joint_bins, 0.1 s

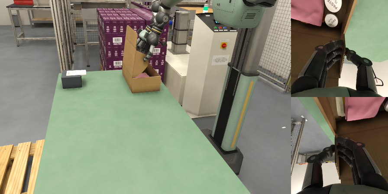R joints 95 36 -118 108 -52 -39 71, 625 -180 183, 61 -4 -80, 10 99 3, 0, tips 0 -17 144, 23 0 145, 0 -1 146, -23 -1 146. L joints 103 12 -120 94 -62 -15 91, 618 62 207, 42 6 -91, -17 99 -1, 0, tips 0 18 144, 23 2 145, 0 1 145, -23 0 145. Torso joints 893. Base. Camera 906 1181 587, -23 -85 -48, -97 24 4

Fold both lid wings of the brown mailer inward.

126 129 121 133 141 113 125 0 128 128 128 128 128 128 128 128 128 128 128 128 127 128 126 136 128 115 136 0 128 128 128 128 128 128 128 128 128 128 128 128 128 128 128 128
